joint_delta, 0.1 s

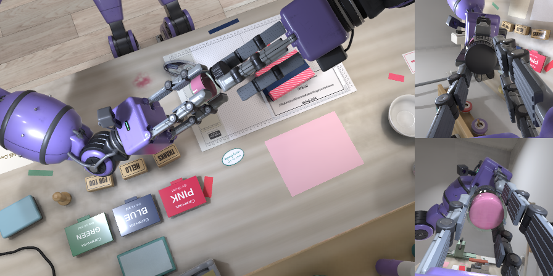R joints 106 70 -75 91 46 61 -129, 658 -3 1092, -1 83 56, 100 1 0, 38. L joints 110 56 -19 77 -68 95 -107, 675 51 1122, 0 -82 -57, -32 54 -78, 37. Torso joints 247. Camera 880 -83 1651, -24 10 -97, 38 93 0

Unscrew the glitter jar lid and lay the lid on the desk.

R498499502501503497493488 L495523477516523476748491
